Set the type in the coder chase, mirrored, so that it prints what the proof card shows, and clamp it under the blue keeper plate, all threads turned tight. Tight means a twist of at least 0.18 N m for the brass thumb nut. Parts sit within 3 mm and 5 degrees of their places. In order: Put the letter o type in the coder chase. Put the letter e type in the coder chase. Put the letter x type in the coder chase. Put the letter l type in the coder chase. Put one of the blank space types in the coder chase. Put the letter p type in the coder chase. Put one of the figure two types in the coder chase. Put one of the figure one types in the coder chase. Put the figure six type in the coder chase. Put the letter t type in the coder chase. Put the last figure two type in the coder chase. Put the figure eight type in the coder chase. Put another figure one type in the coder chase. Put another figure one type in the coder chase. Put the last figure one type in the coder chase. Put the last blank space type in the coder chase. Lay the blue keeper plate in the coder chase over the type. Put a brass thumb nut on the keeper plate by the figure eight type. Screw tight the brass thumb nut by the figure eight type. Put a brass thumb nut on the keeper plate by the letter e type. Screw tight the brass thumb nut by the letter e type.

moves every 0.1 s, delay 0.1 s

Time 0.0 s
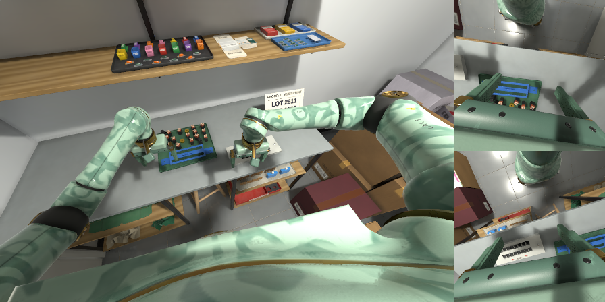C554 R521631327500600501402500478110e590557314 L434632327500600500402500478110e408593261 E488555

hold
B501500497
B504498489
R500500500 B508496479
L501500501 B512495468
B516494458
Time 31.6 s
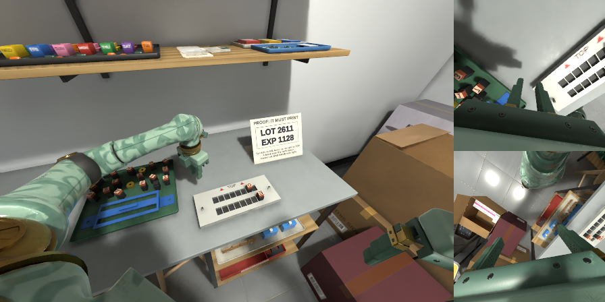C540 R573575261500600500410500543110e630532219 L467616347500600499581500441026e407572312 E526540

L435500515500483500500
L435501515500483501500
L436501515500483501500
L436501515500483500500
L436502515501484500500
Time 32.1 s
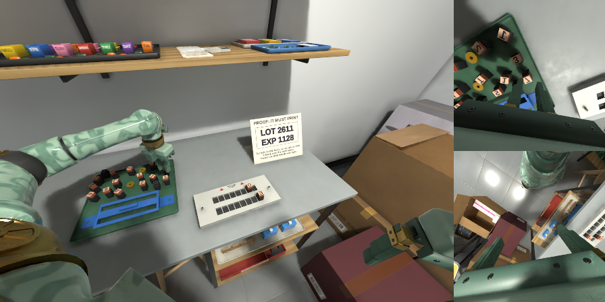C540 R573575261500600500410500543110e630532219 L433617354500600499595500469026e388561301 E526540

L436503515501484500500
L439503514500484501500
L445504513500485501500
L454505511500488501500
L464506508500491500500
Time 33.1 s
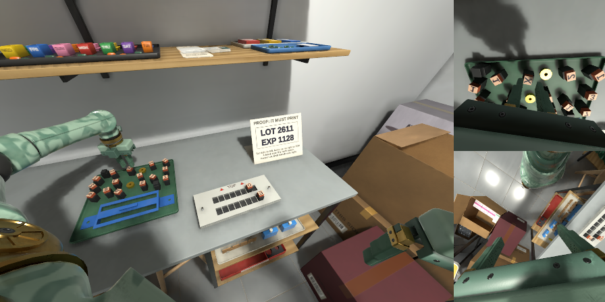C540 R573575261500600500410500543110e630532219 L391622364500600499600500506026e381553294 E526540

L498499500
hold
hold
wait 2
L500504499
L500508499
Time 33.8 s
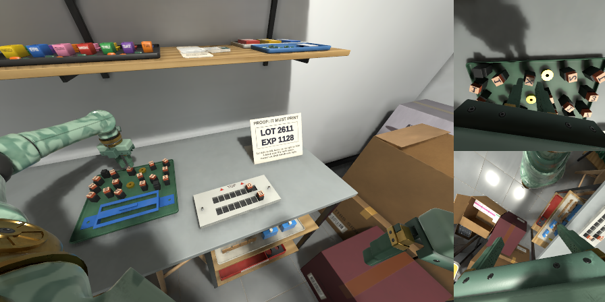C540 R573575261500600500410500543110e630532219 L390622364500600499600500507026e381553294 E526540

L500511499500500501500
L500511500
L501508500
L500505500
hold
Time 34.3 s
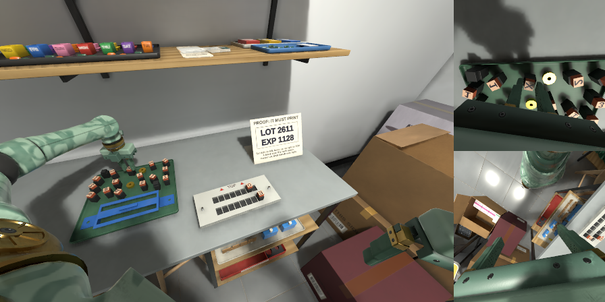C540 R573575261500600500410500543110e630532219 L390628364499600499600501507026e382555295 E526540

L500500499500500500474
hold
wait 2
L500498500
L500492500
L500483500
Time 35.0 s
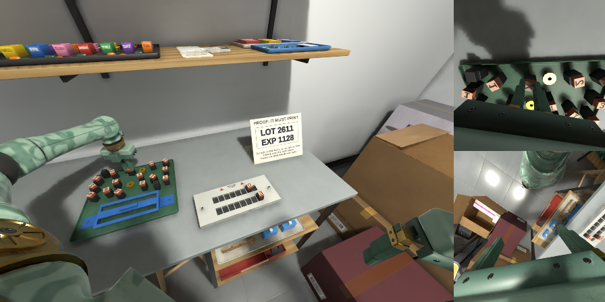C540 R573575261500600500410500543110e630532219 L390628364499600499600501507017e382556295 E526540

L500472500
L502465499
L508472497500497500500
L518484494500493499500
L531492492500488499500
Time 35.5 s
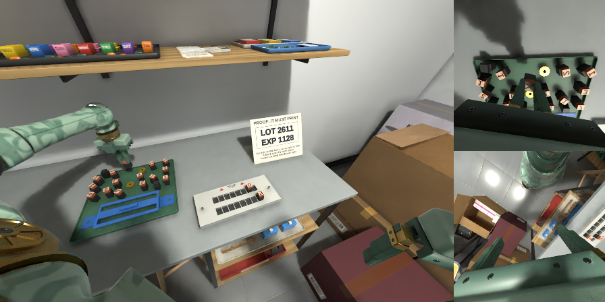C540 R573575261500600500410500543110e630532219 L391616364499600500600501507017e380549293 E526540

L542494489500484500500
L552494486500480500500
L558495484499477499500
L561496484499476499500
L562497484499476500500
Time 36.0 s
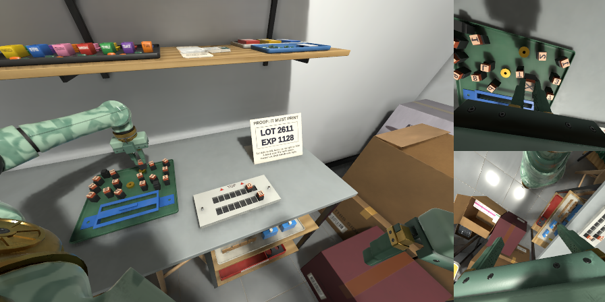C540 R573575261500600500410500543110e630532219 L414611358499600500592501539017e381550294 E526540

L563497483500476500500
L563497483500476500500
L562497483500476499500
L562497484500476499500
L562498484500475499500
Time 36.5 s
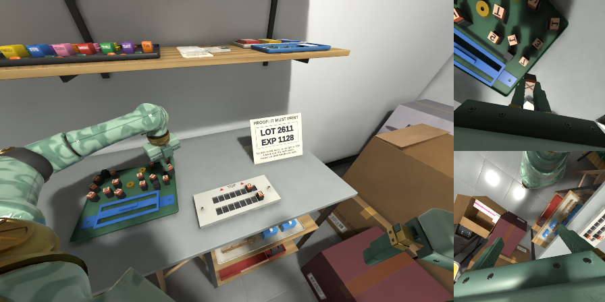C540 R573575261500600500410500543110e630532219 L443610351499600500571501571017e391561304 E526540

L562499483500475500500
L562499483500476500500
L562500483500476499500
L561500483500475499500
L561500483500475499500e551503518
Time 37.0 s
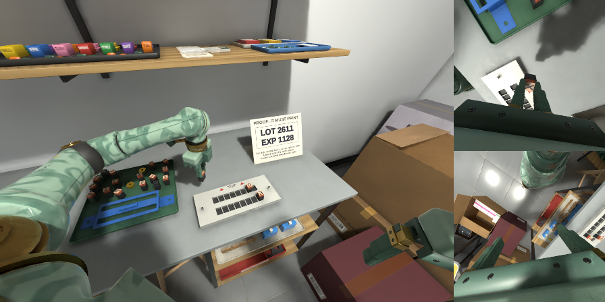C540 R573575261500600500410500543110e630532219 L476610342499600500534500594017e412566318 E526540

L561501484500476499500e554503515
L560502484500477499500e554501511
L555502485500478499500e550499507
L548502486500481499500e544499503
L539504488500484499500
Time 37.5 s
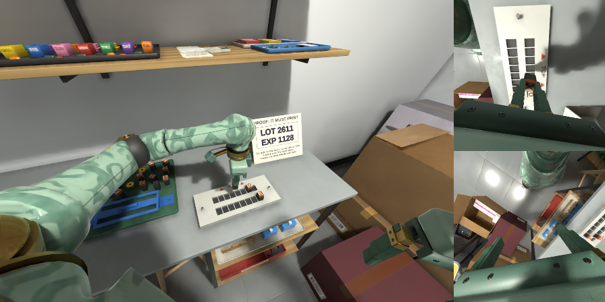C540 R573575261500600500410500543110e630532219 L510611334499600500488500599017e440566325 E526540

L530505492500487499500
L521506495500491499500
L514507496500494499500
L508505497
L504501498500498500500
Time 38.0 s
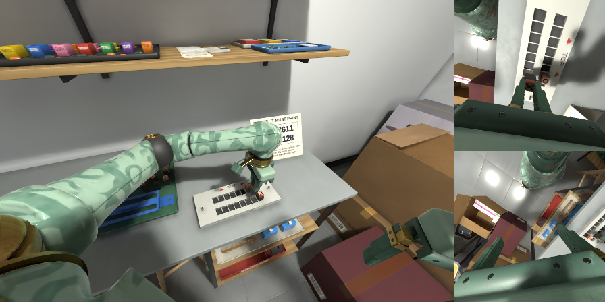C540 R573575261500600500410500543110e630532219 L525614330500600500468500595017e454567325 E526540

hold
L500499500
L500500500
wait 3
L500502499
L500506499500500499500
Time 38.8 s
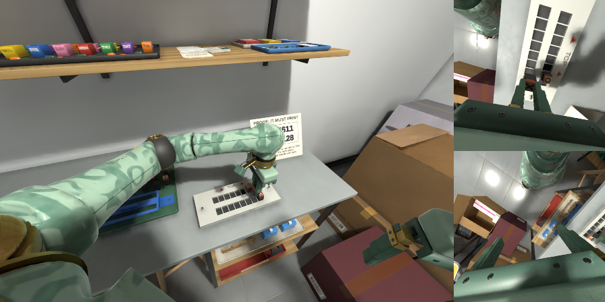C540 R573575261500600500410500543110e630532219 L526614329500600500466500594017e455567325 E526540

L500513500
L499518500
L500518500
L500514500
L500510499
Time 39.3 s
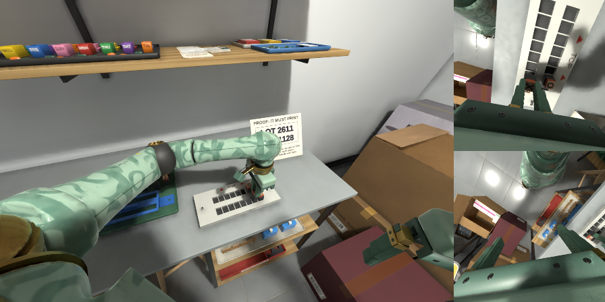C540 R573575261500600500410500543110e630532219 L526621329500600499466501594017e455572323 E526540

L500508499
L500507500
L500507500
L500504499
hold
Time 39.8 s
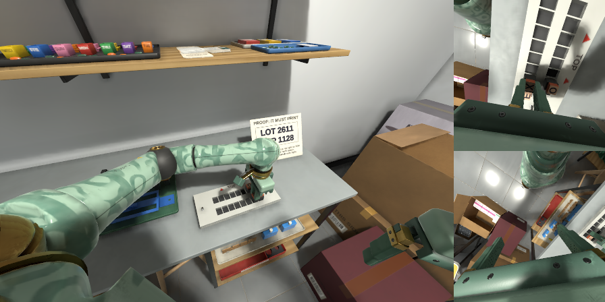C540 R573575261500600500410500543110e630532219 L526626329500600500466501594017e455574322 E526540

hold
hold
L499500500500500500510
L499500500500500500509
hold
hold
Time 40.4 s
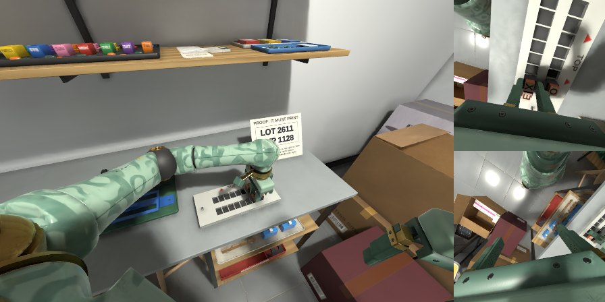C540 R573575261500600500410500543110e630532219 L526626329500600500466501594026e454575322 E526540

L500495500
L500487500
L495483500e496493504
L486485501
L474489503
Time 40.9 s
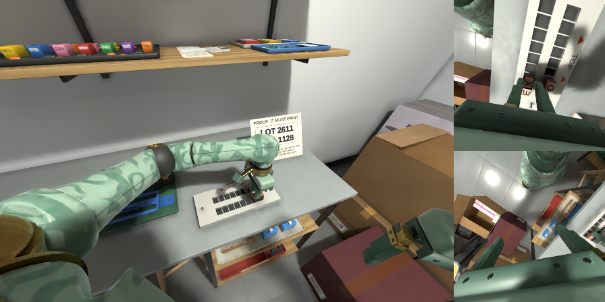C540 R573575261500600500410500543110e630532219 L525622329500600500466501594026e454572323 E526540

L462491505
L450494506
L441495507
L436496508e441495491
L435496508e440494485
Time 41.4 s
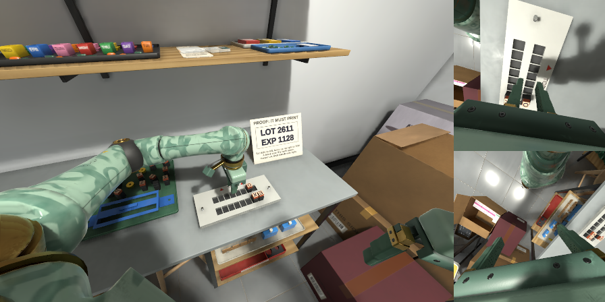C540 R573575261500600500410500543110e630532219 L501618332501600500466500594026e433569323 E526540

L435497507499501501500e442491481
L435497507
L434498508
L434499508
L435499508
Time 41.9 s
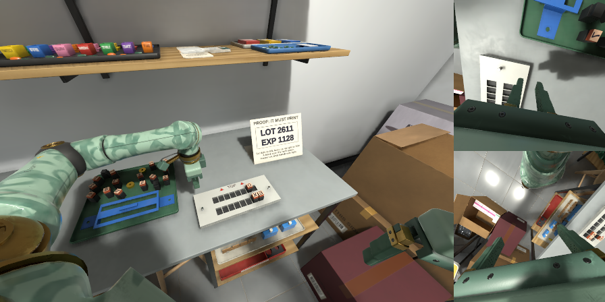C540 R573575262500600500410500543110e630532219 L468616336501600499467501594026e403564313 E526540

L435499508
L435500508
L435501508
L435501508
L435501508
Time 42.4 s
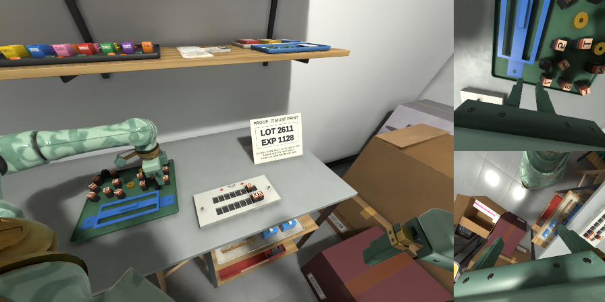C540 R573575262500600500410500543110e630532219 L437616340500600499467501594026e382549296 E526540

L435502507
L436503507
L439503507
L445504507
L454505506
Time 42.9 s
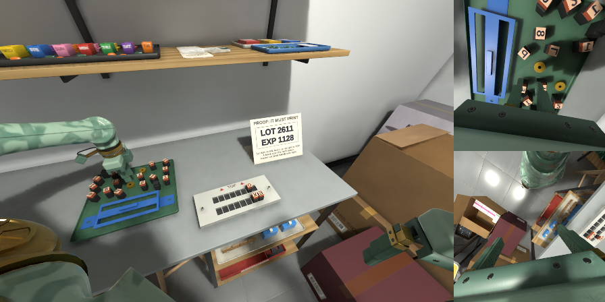C540 R573575262500600500410500543110e630532219 L404618344500600499467501594026e375536284 E526540

L464506504500501501500
L473506503
L481508502
L488507501501500500500
L493504500
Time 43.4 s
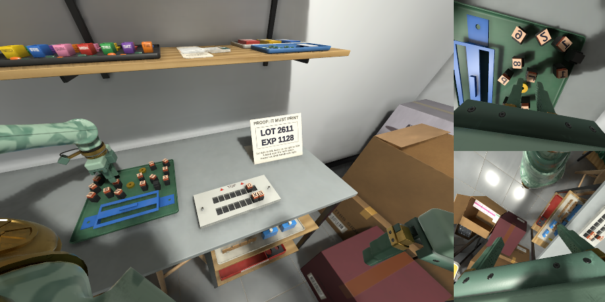C540 R573575262500600500410500543110e630532219 L386622346500600499468501595026e374535283 E526540

hold
hold
hold
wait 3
L500504500
L500509501
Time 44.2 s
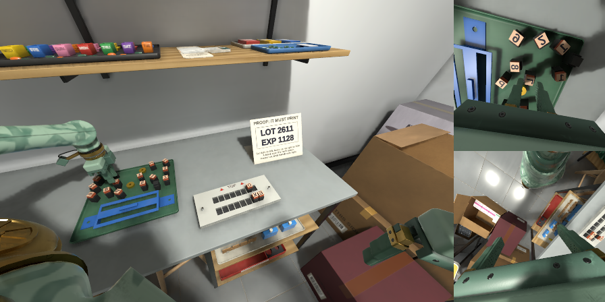C540 R573575262500600500410500543110e630532219 L384622346500600500468500595026e374535283 E526540

L500512500
L500511500
L500508499
L500505499
hold
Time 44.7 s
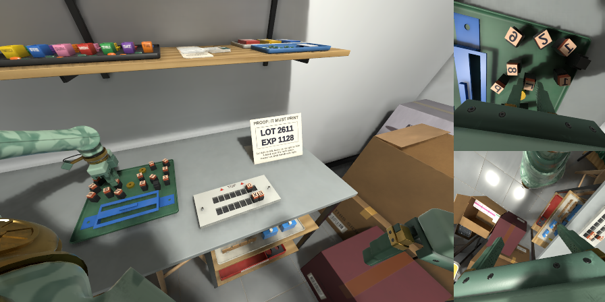C540 R573575262500600500410500543110e630532219 L384628346500600499468501595026e375537284 E526540

L500500500500499500474
hold
L500500500500500500500
hold
L500498500
L500492500
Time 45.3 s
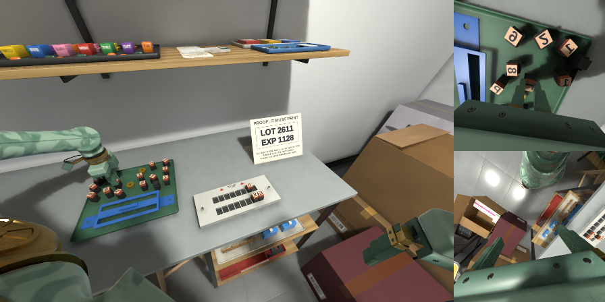C540 R573575262500600500410500543110e630532219 L384628346500600499467501594017e375537284 E526540

L500483499
L500472499
L501466499500501500500e496490488
L507473497500505500500
L515485494499510500500
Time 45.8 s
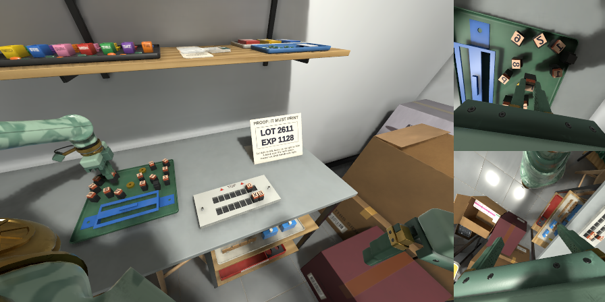C540 R573575261500600500410500543110e630532219 L385616346500600500468500595017e374533281 E526540

L526492491499517500500
L536494488500523500500
L545495487500529500500
L551495487500532499500
L554496489499534499500
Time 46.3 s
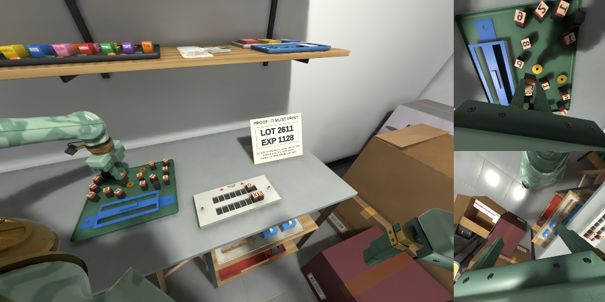C540 R573575261500600500410500543110e630532219 L400612342499600500501500600017e373532280 E526540

L554496491500534500500
L555497494500534500500
L555497495500534499500
L555497497499534499500
L556498499500534500500
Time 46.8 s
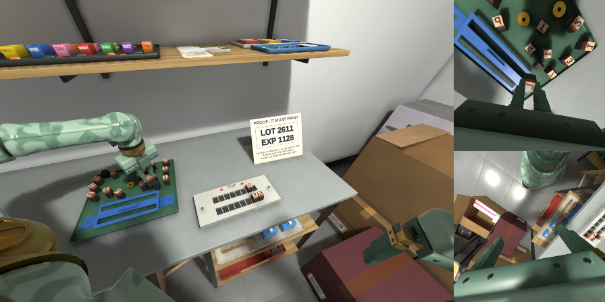C540 R573575261500600500410500543110e630532219 L431610337500600500564501577017e377541289 E526540

L556498500500534500500
L555498501500534500500e533531534
L555499502500534500500
L555499503500534500500
L555499504500533499500
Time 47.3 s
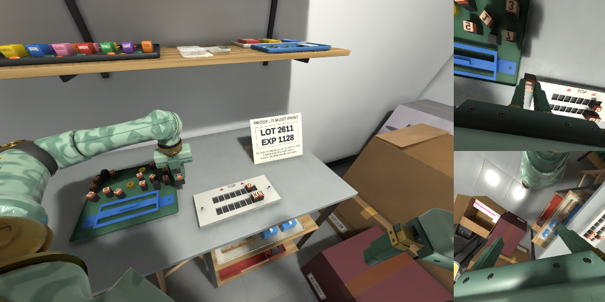C540 R573575261500600500410500543110e630532219 L460610338499600499597501524017e393558306 E526540

L555500504500533499500
L555500504501534499500
L555501504501534500500
L554501504501534500500
L554501503500534499500
